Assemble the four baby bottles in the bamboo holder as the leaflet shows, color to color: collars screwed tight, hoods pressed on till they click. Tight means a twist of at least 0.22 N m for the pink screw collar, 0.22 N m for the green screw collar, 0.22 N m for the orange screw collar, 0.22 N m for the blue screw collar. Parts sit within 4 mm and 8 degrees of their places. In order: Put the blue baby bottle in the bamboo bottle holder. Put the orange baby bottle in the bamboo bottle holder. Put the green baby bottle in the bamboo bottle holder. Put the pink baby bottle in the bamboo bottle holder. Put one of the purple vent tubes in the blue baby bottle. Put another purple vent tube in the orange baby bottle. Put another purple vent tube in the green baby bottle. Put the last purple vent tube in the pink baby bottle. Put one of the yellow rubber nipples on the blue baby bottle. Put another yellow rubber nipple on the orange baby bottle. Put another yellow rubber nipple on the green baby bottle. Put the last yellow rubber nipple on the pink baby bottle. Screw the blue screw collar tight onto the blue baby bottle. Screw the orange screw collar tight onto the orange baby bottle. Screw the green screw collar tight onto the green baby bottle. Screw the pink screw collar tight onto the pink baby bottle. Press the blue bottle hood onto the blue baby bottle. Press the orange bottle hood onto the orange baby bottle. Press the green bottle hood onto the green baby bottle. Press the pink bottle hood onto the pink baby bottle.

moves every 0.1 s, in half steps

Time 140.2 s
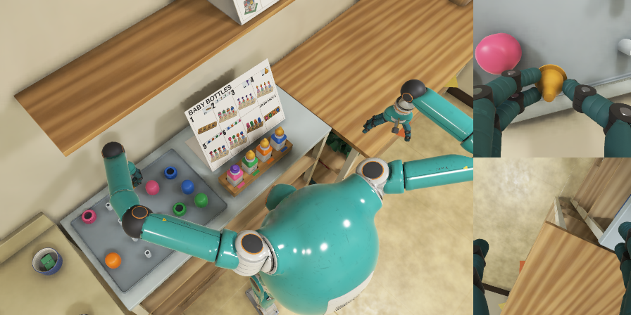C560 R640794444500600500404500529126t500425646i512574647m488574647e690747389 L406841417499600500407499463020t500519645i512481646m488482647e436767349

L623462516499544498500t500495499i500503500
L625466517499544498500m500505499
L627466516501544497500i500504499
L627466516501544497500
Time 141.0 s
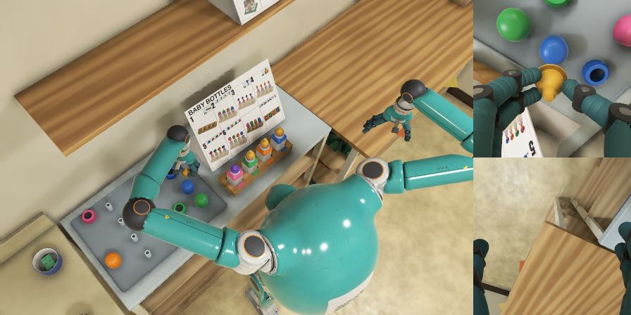C560 R640794444500600500404500529126t500425646i512574647m488574647e690747389 L464825423500600500405500531019t500518646i512482646m488482647e440756353

L627468516499544498500t500496499i500502499m500504499
L625468517499542498500
L624472516499542498500
L612484513502540499500t500496499
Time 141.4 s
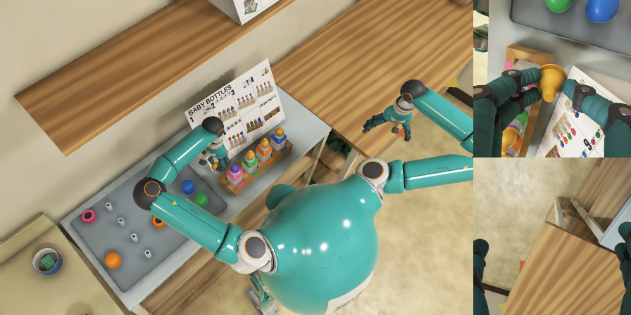C560 R640794444500600500404501529126t500425646i512574647m488574647e690747390 L492818426500600500421500561019t500518646i512481646m488482647e447752367

L590498510502532499500
L560514508499520498500
L531524504499510498500e514506522
L510520502e504502507
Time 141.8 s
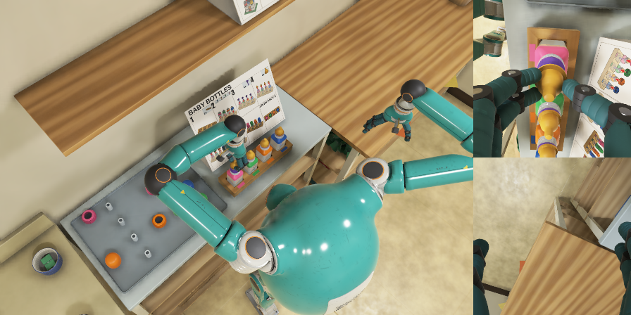C560 R640794444500600500404500529126t500425646i512574647m488574647e690747390 L506820428500600500432500573019t500519646i512481646m488482647e452752376

hold
hold
hold
L498514501
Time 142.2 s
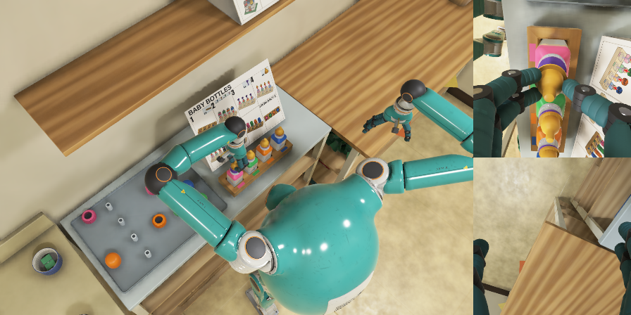C560 R640794444500600500404500529126t500425646i512574647m488574647e690747389 L506822428500600500432500574019t500519646i512481646m488482647e452752376

L496528500
L496528500
L498520501
hold
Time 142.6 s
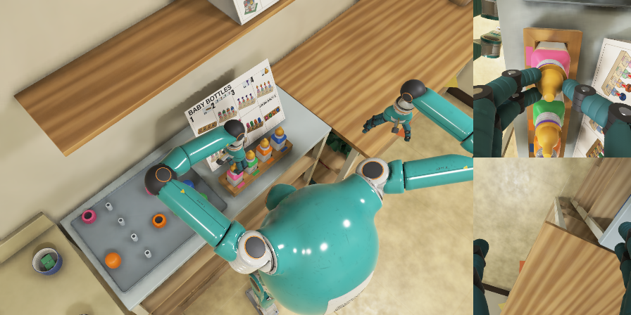C560 R640794444500600500404500529126t500425646i512574647m488574647e690747389 L506827428500600500432500574019t500519646i512482646m488482647e452755377

hold
Lt500495498
Li500503499
Lt500496499i500502500
L500502500t500499500i500501500m500501500
L500500500t500501500i500499500m500499500
Lt500502500i500498500m500498500
Lt500503500i500496500m500496500
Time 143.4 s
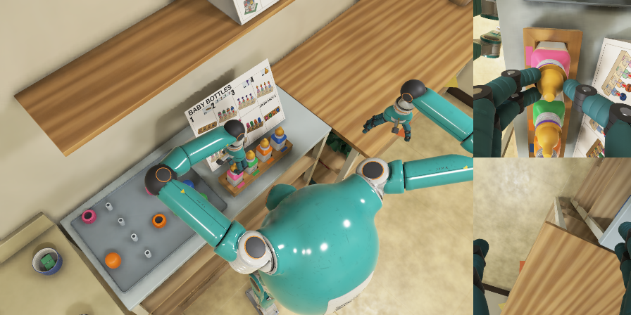C560 R640794444500600500404500529126t500425646i512574647m488574647e690747390 L506827428500600500432500574022t500520646i512481646m488481647e452755377

Lt500505500i500495500m500495500
Lt500506500i500494500m500494500
Lt500504500i500498501m500496500
hold
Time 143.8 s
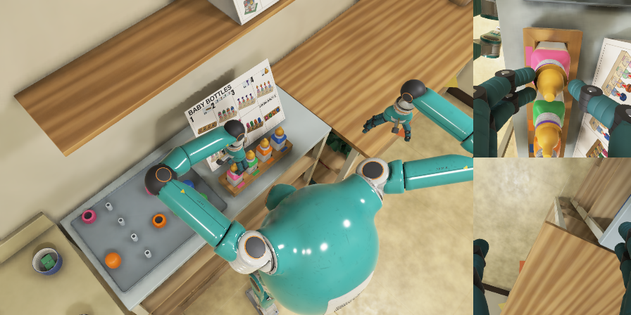C560 R640794444500600500404500529126t500425646i512574647m488574647e690747389 L506827428500600500432500574033t500526646i512475646m488476647e452755377

L500496500
L500482500
L500466500
L496446500m500501500
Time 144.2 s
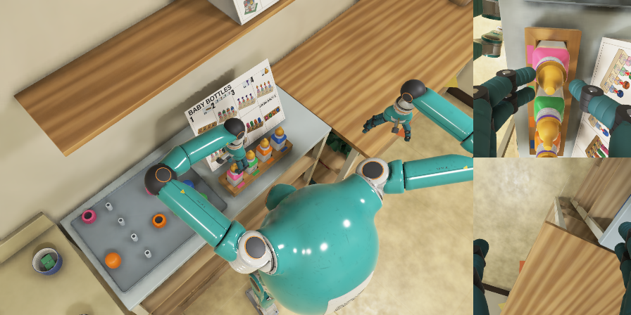C560 R640794444500600500404500529126t500425646i512574647m488574647e690747389 L506823428500600500432500574033t500526646i512476647m488475647e452753376

L487436500t500503500i500496500m500497500
L464450505t500511500i500488500m500489500
L439476508t500513499i500487499m500487499
L410496512
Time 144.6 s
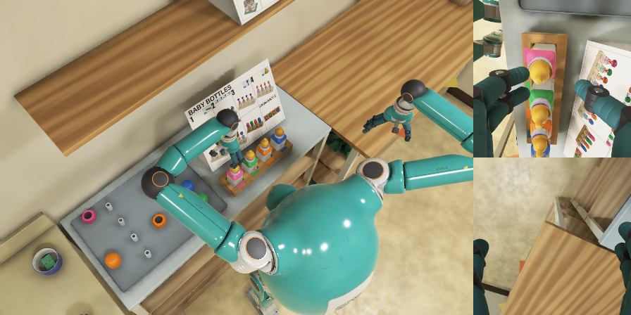C560 R640794444500600500404500529126t500425646i512574647m488574647e690747389 L498813429500600500432500573050t500534646i512467647m488467647e450750371

L391510515t500505500
L391532515m500498500
L395552513i500499500
L397564514e481532480
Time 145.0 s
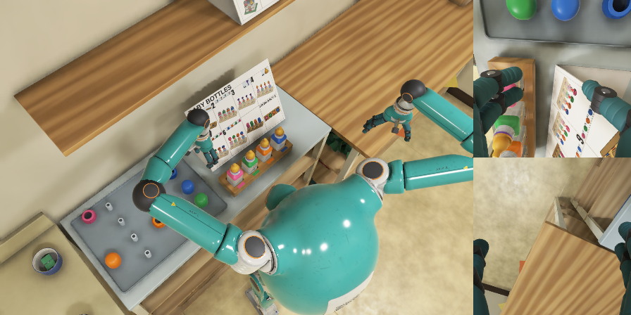C560 R640794444500600500404500529126t500425646i512574647m488574647e690747389 L475819433501600499432501574060t500539646i512463646m488462646e444756364

L399566513
L401566512
L403566513
L412562513
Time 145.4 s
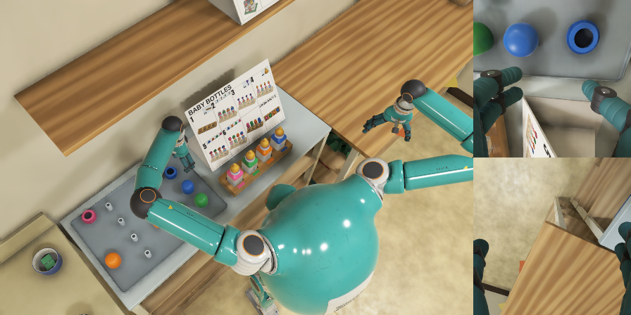C560 R640794444500600500404500529126t500425646i512574647m488574647e690747389 L453833436501600499432501574060t500539646i512462646m488462647e441764363

L428552509
L451540505
L472526503
L487514502
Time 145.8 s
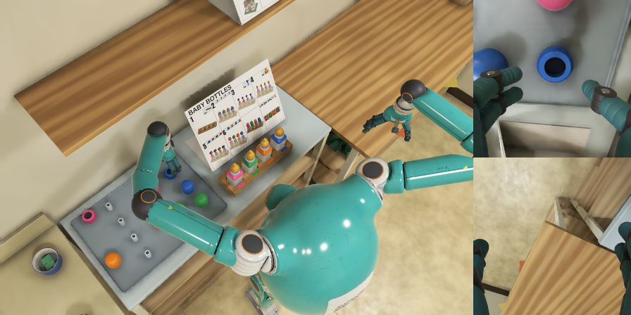C560 R640794444500600500404500529126t500425646i512574647m488574647e690747389 L441842438501600499433501574060t500540646i512462646m488462647e441770364

hold
hold
hold
L500520500
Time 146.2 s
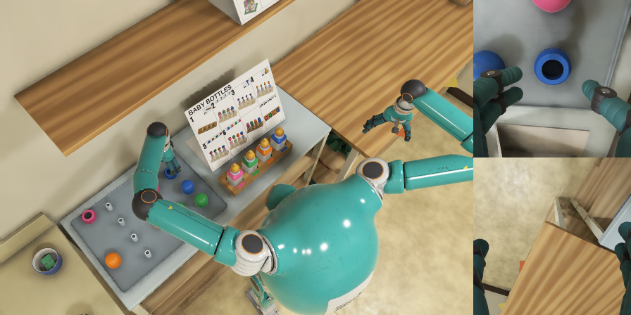C560 R640794444500600500404500529126t500425646i512574647m488574647e690747389 L441843438500600500433500574060t500539646i512462646m488462647e441771364

L501542502
L501556502
L499554503
L500546500
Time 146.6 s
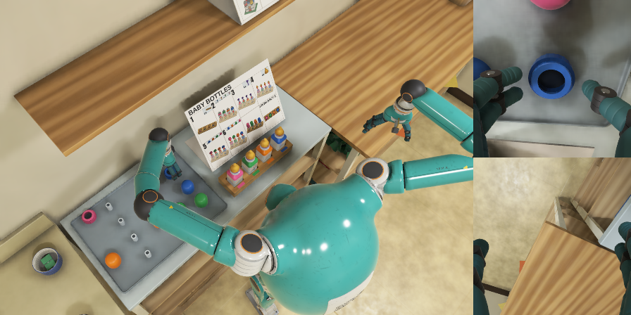C560 R640794444500600500404500529126t500425646i512574647m488574647e690747390 L441854438500600499433501574060t500539646i512462646m488462647e441776366

L500528500
L500514500
hold
hold
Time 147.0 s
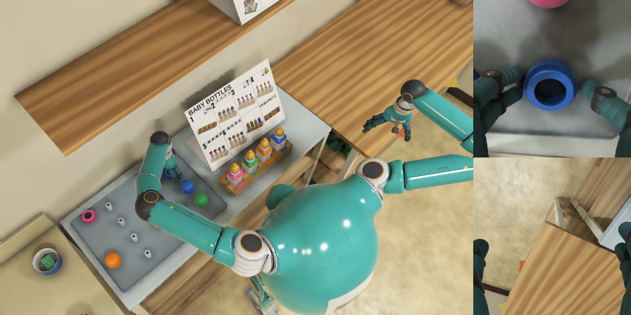C560 R640794444500600500404500529126t500425646i512574647m488574647e690747389 L441857438500600500433500574060t500540646i512462646m488462647e442778366

Lt500496499i500504500m500504500
Lt500495499i500505500m500505500
Lt500495500m500505500
Lt500495500i500505500m500505500
Lt500496500i500505500m500505500
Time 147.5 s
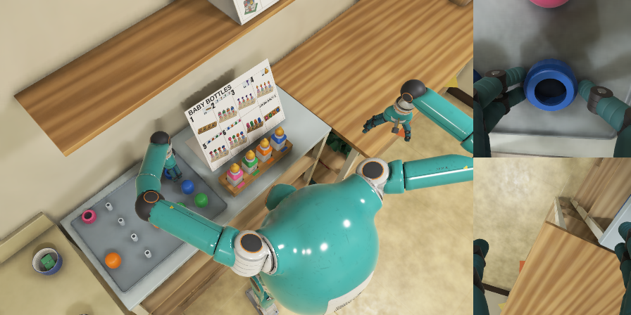C560 R640794444500600500404500529126t500425646i512574647m488574647e690747389 L441857438500600500433500574050t500534645i512467646m488467647e442778366

Lt500495500m500505500
Lt500499500i500500501m500501500
Lt500489498i500507499m500507499
Lt500479494i500515496m500515496
Lt500472491i500521494m500521494
Lt500474491m500521494
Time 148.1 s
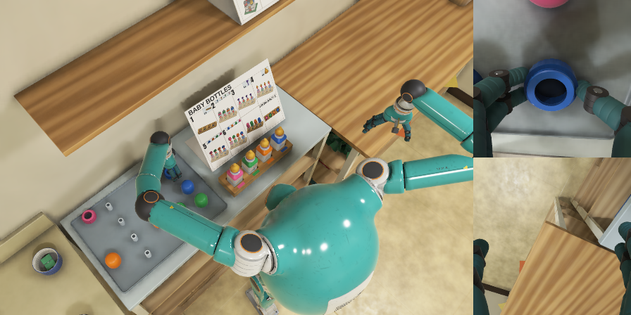C560 R640794444500600500404500529126t500425646i512574647m488574647e690747389 L441857438500600500433500574043t500530645i512470646m488470646e442778366

L500498500t500473491i500522494m500523494
L501482502
L503462501
L513438498
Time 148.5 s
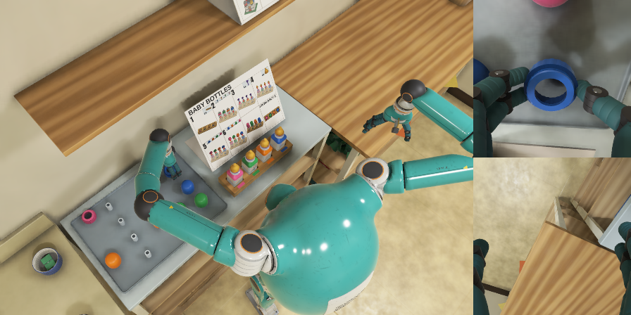C560 R640794444500600500404500529126t500425646i512574647m488574647e690747389 L441852438500600500433500574043t500530645i512470646m488470646e441776366

L529420494
L559418493
L585426491500500500500e504448491
L599430492
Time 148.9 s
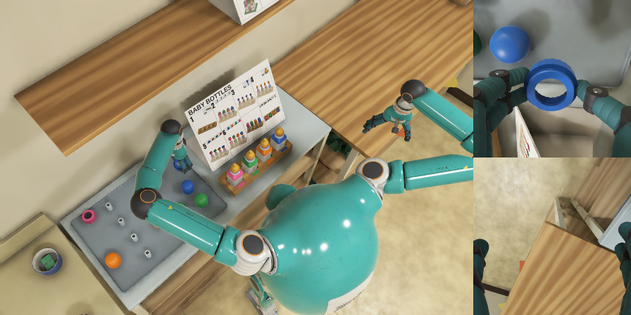C560 R640794444500600500404500529126t500425646i512574647m488574647e690747390 L456835436500600501432499574043t500530645i512470646m488470646e441766363

L604430497
L606432505
L607430513
L606434518
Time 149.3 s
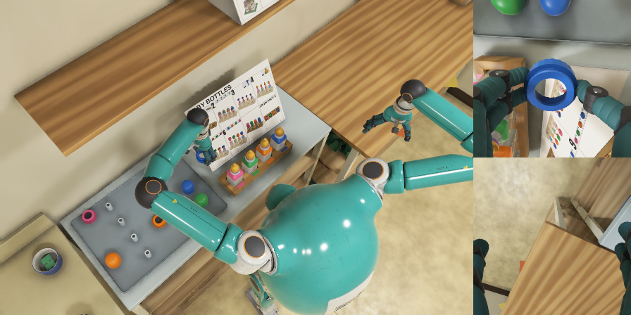C560 R640794444500600500404500529126t500425646i512574647m488574647e690747390 L476822437499600500432499574043t500530645i512470646m488470646e446757368

L607438526
L611458533
L615478541499500498500
L616492547e572488576
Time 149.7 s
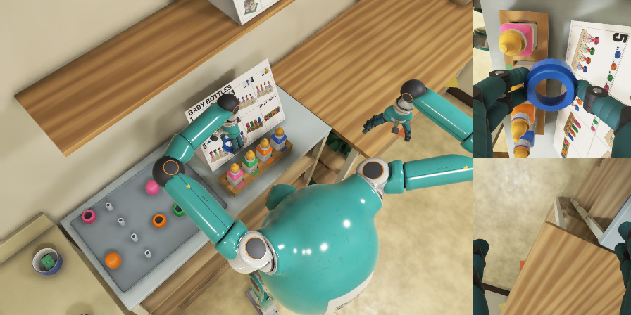C560 R640794444500600500404501529126t500425646i512574647m488574647e690747390 L504812445500600500432500573043t500530645i512470646m488470646e457752382

L614496552e580492574
L614498557e588500572
L611500560501502497500e595506568
L610502563
